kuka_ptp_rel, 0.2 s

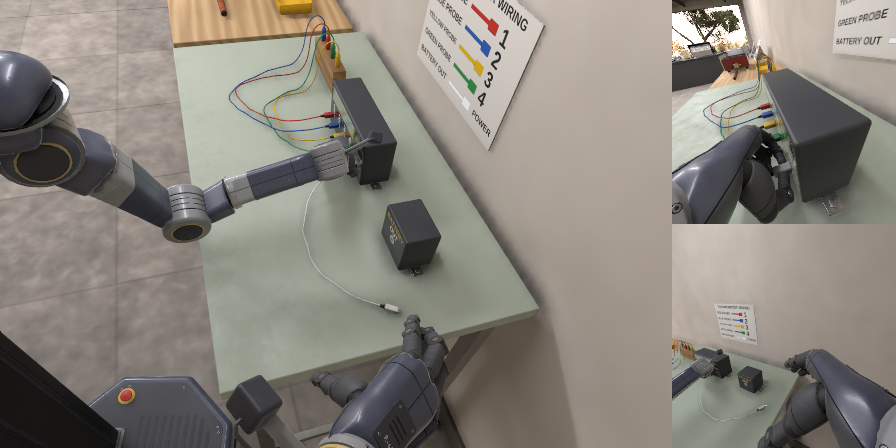R joints 29 59 -25 95 76 -87 22, 519 -84 350, -8 69 -72, 89 38 27, 96, tips 15 -12 123, 21 106 124, 4 106 125, -13 107 122, -28 104 102. L joints 31 36 -16 67 -34 -76 100, 567 528 37, 44 21 -87, 27 -96 -10, 2, tips 16 -34 106, 19 -58 109, 7 -45 63, -10 -43 56, -22 -42 51. Torso joints 614. Base. Camera 446 -270 800, 7 63 -78, 100 -3 7

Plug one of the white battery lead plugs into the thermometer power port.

R: PTP_REL {A1 0.00, A2 -0.01, A3 0.00, A4 0.06, A5 -0.01, A6 -0.01, A7 0.04}
L: PTP_REL {A1 0.46, A2 -0.59, A3 0.09, A4 0.71, A5 0.02, A6 0.21, A7 -0.43}
L: GRIP(0.0)
L: SET_thumb({thumb_x -3.1, thumb_y 12.9, thumb_z 7.9})
L: SET_index({index_x -2.4, index_y -12.9, index_z 10.9})
